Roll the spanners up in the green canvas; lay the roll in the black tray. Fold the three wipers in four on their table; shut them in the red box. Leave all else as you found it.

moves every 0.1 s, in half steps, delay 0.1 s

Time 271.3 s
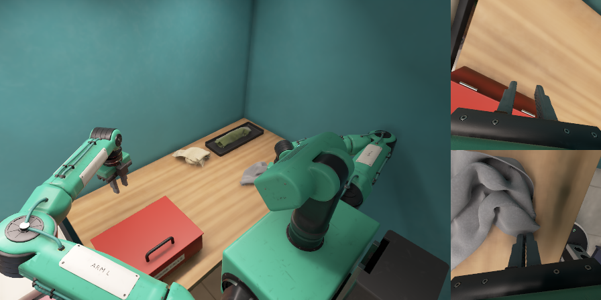C537 R568708453500600500591500458004e660645457 L417674419500600500545500589031e411615325

hold
hold
R501502498
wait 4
R498480499500496500500 L507498499504506500500
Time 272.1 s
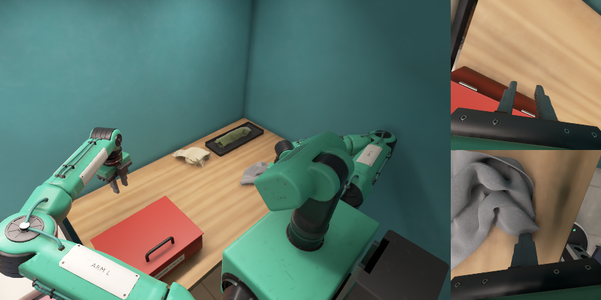C537 R568708453500600500591500458000e660645457 L417674419500600500545500589031e411615325

R491456500500490500500 L515496501510514498503
R482428500500484500500 L524494501513522497500
R475408501500478500500e471474523 L529494501517526497500e495506493
R469400505504474502500 L533494501520528496500e491510478
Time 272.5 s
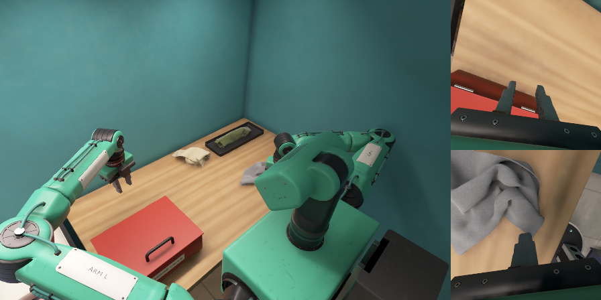C537 R565695454500600500595500468000e657643460 L421673420503600509557491581034e410616322

R462396508507470504500 L535492502520528496503
R458402508509468504500 L535494502520530496500
R454406508509468504500 L534494503517530497500
R449408508509468504500 L534492503517530497500
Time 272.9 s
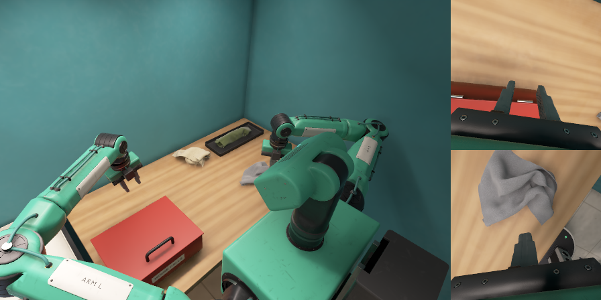C537 R556674457496600506599504491000e648635466 L429672421509597521573479565037e408619317

R444408510509468504500 L537492502520530496503
R442410509509470504500 L535494502520528496500
R442412509511470505500 L535492502518528495500
R440414508513468506500 L537494502518530495500
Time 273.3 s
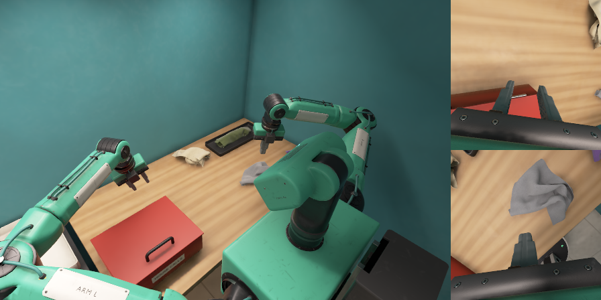C537 R544655459491599511599508515000e636626471 L437670422517593532584469544040e406623313

R440418508515468505500e442450514 L535494502520530496504e495518488
R437420509518470504500e442448509 L536492500520530496500
R437422507522472506500 L536492500518528495500
R434424508522472506500 L538492501517528497500
